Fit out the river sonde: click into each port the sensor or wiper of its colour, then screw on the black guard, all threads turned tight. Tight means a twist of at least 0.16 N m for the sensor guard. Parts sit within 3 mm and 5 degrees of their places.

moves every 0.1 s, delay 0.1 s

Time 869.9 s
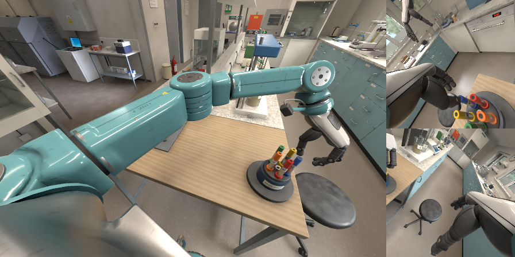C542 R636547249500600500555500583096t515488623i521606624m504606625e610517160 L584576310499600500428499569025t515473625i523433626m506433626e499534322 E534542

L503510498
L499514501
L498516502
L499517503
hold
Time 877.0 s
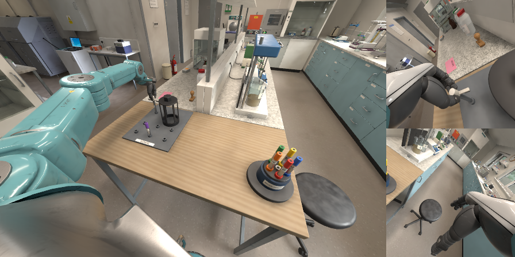C542 R636547249500600500555500583096t515488623i521606624m504606625e610517160 L436594433500600500494500400014t515470625i524442626m507440626e424540338 E534542

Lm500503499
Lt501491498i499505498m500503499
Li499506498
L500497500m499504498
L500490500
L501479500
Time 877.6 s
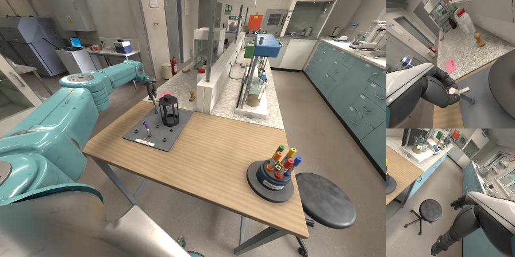C542 R636547249500600500555500583096t515488623i521606624m504606625e610517160 L436593433500600500494500400010t515467624i525442626m506442625e424539337 E534542

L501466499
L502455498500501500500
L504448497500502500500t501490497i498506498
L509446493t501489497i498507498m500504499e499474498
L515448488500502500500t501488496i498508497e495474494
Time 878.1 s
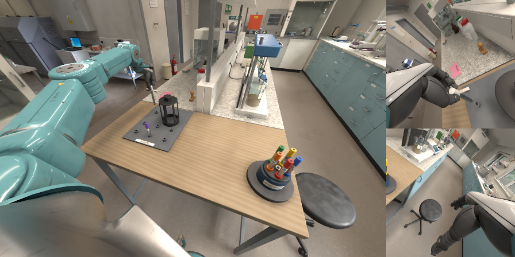C542 R636547249500600500555500583096t515488623i521606624m504606625e610517160 L438572432501600500493500400010t515467624i524442626m506442625e424530337 E534542

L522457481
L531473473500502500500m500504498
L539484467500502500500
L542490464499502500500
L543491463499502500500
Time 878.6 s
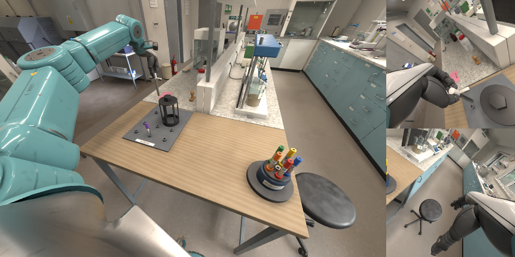C542 R636547249500600500555500583096t515488623i521606624m504606625e610517160 L453556419500600501490501401010t515467624i524442626m506442625e416524332 E534542

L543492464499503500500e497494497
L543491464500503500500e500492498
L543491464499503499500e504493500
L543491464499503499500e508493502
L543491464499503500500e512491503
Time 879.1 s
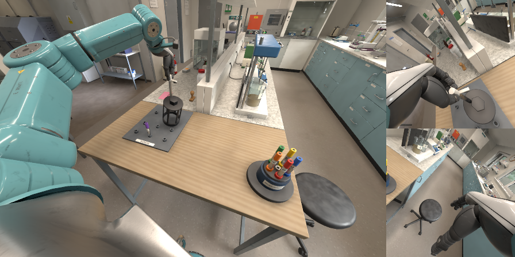C542 R636547249500600500555500583096t515488623i521606624m504606625e610517160 L475551401500600500485500401010t515467624i524442626m506442625e416521332 E534542

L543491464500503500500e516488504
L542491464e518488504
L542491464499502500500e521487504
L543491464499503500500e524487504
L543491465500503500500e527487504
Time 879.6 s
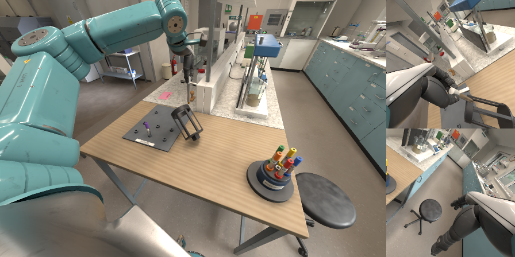C542 R636547249500600500555500583096t515488623i521606624m504606625e610517160 L495547384500600500481500402010t515467624i524442626m506442625e424516334 E534542

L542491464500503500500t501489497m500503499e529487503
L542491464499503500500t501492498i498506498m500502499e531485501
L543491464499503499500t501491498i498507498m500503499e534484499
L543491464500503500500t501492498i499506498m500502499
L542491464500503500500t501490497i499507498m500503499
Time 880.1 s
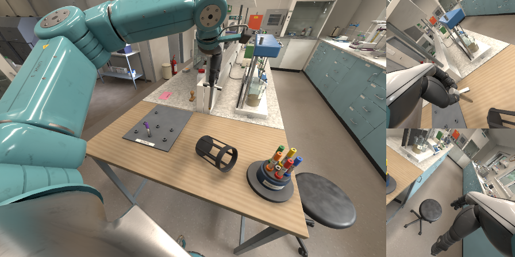C542 R636547249500600500555500583096t515488623i521606624m504606625e610517160 L520542363500600500476500403010t515467624i524442626m506442625e443507334 E534542

L542491465500503500500t501491498i499506498
L542491465500503499500m500502499
L542491464500503499500e541487488
L543491464t502490497i498507497m500503499e542486484
L543491464500502500500t502489496i498508497e543488481
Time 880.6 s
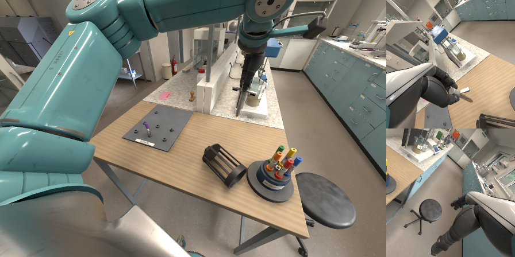C542 R636547249500600500555500583096t515488623i521606624m504606625e610517160 L540538346500600500471500404010t515467625i524442626m506442625e460502331 E534542

L542491464500503500500t502488496m500504498e543491479
L542491464500503500500e542493476
L542490464e542495473
L539499466500502499500t501490497m500503499e539498474
L534517471500502499500t501489497m500504499
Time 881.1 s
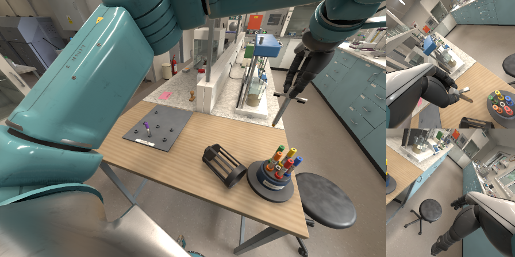C542 R636547249500600500555500583096t515488623i521606624m504606625e610517160 L564533326500600500467500405010t515467624i524442626m506442625e487497317 E534542

L525535480500502500500
L516548488500502500500
L508554493500502499500t501492498i499507498m500502499e511530512
L504555496500502499500e506533515
L502550499e504528512
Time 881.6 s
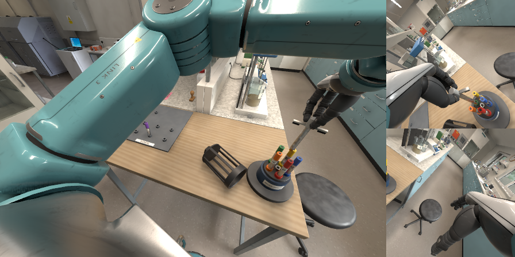C542 R636547249500600500555500583096t515488623i521606624m504606625e610517160 L574554318500600500464500407010t515467624i524442626m506442625e495510318 E534542

L501540500
L500526500
L499513499
hold
hold
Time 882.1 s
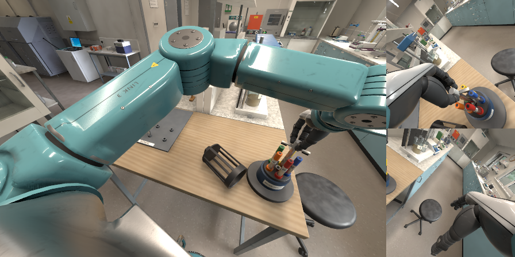C542 R636547249500600500555500583096t515488623i521606624m504606625e610517160 L574569317501600500463500407010t515467624i524442626m506442625e496516320 E534542

hold
L501502501500500501500
L501505502e501508502
L501508502e502512503
L500509501e502512503
L500508500
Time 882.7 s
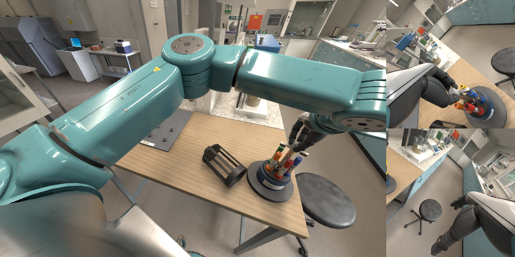C542 R636547249500600500555500583096t515488623i521606624m504606625e610517160 L574571318500600500463500407010t515467624i524442626m506442625e497519321 E534542

L500505500
L500504500
hold
L500500500
hold
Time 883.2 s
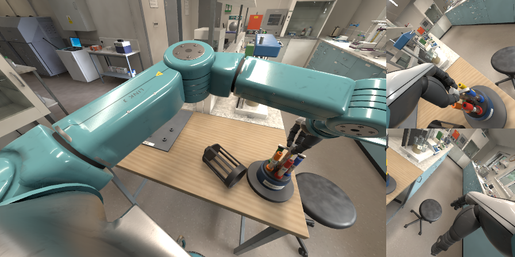C542 R636547249500600500555500583096t515488623i521606624m504606625e610517160 L574573318500600500463500407010t515467624i524442626m506442625e497521321 E534542

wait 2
L500501500t502493498i498505498
Lt501498500i499502500m500501500
L500499500t500501500i500499500m500499500
L500496500t500501500m500498500
L500490500t500502500i500498500m500498500
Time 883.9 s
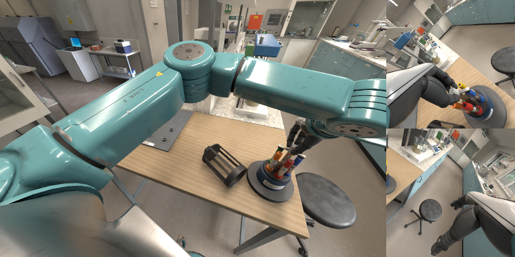C542 R636547249500600500555500583096t515488623i521606624m504606625e610517160 L574574318500600500463500407012t515468625i524441626m506442625e497521321 E534542

L500486501t500502500i500498500m500497500
L501485505t500505500i500493500m500494500
L503489509t500506500i500492499m500492500
L504494514t500504500
L505500515
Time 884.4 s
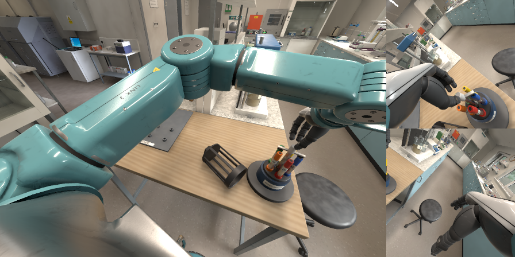C542 R636547249500600500555500583096t515488623i521606624m504606625e610517160 L575567320500600500463500407026t515474625i524434625m506434625e496518321 E534542

L503506510
L501511503
L499513499
L499516498
L499517499t500501500
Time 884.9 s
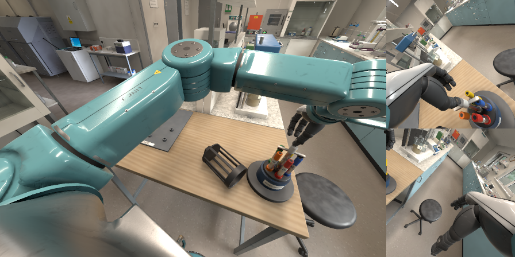C542 R636547249500600500555500583096t515488623i521606624m504606625e610517160 L576569324501600500463500407027t515474624i524432625m506432625e496520322 E534542

hold
hold
Lt501504502
hold
L499507501501500501500t501512502i499493500m500493500
